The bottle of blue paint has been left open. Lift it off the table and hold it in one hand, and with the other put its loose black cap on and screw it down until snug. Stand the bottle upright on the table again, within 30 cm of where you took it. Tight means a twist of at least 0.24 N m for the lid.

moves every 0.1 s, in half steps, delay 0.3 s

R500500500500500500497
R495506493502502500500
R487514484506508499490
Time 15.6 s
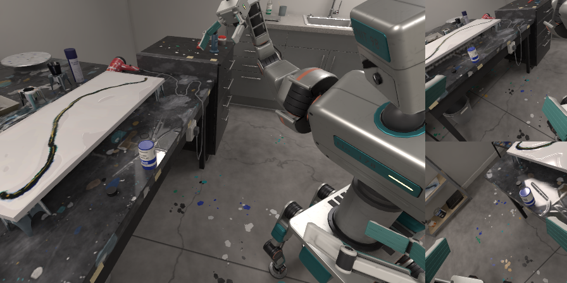C537 R503556458463559428431534564144e565592517 L550580302455538581587539531144e621624223

R469530465512516498500
R453546446520526496492
R435566427526534495500e458484494
R422580413529538492493e437474490
R413592409529536492500e424468484
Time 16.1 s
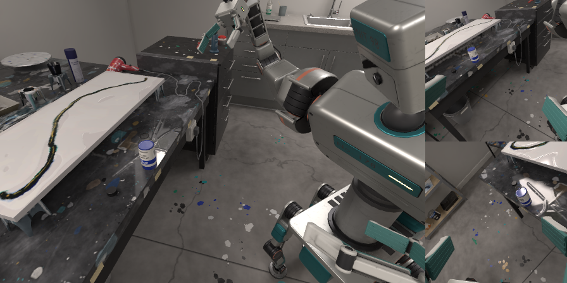C537 R499560453459564435437531571125e564591517 L550580302455538581587539531144e621624223

R411600409528532495494e414468478
R410606411526526497500
R411612415524520499494
R409614418522516500500
R410616421520512500496
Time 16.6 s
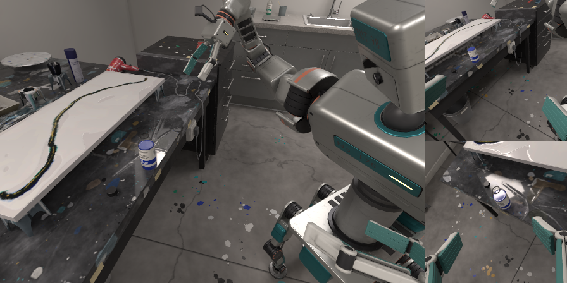C537 R482579435450577461457518589112e549585513 L550580302455538581587539531144e622624223

R415612427518510501500
R420604434516508499500
R435586445514506499500
R449564459510506500500
R469542475
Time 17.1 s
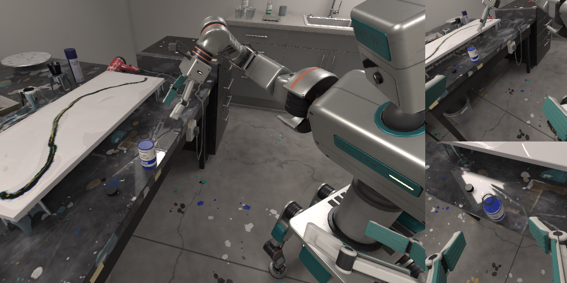C537 R464601420448582477466505594102e529583505 L550580302454538581587539531144e622624223

hold
R493508495502500500500
hold
hold
hold
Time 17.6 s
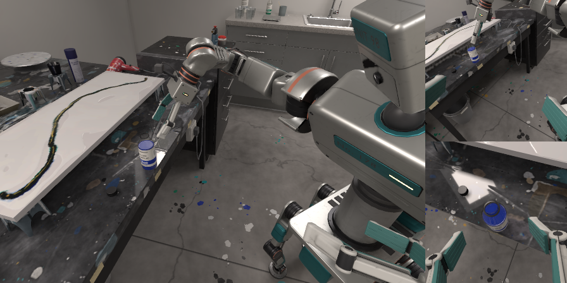C537 R457610414448583482468500595102e521585499 L550580302454538581587539531144e622624223

R493514497500500500496
R482530493500500500490
R466556484
R453576478500498500486
R448586475
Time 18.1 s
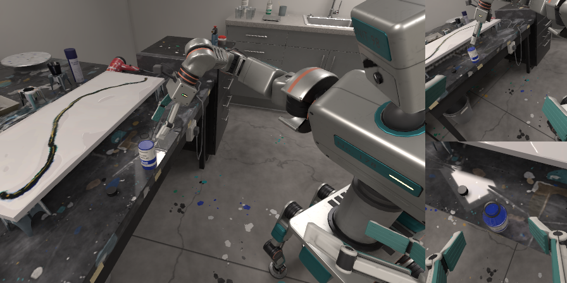C537 R456612414448584482468500595101e520585499 L550580302455538581587539531144e622624223

R449586479
R456572482
R465556488
R480534492
R491516496498500502461
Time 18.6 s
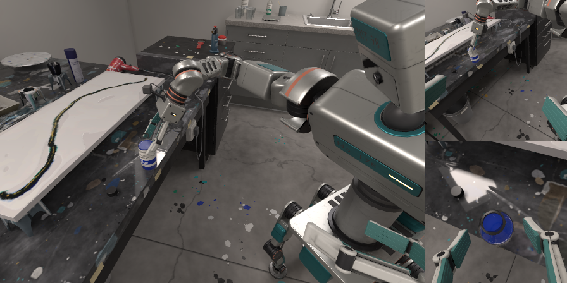C537 R447628410449584482467500594087e516588496 L550580302455538581587539531144e622624223

R498506498
hold
R500500500500500500500
hold
hold
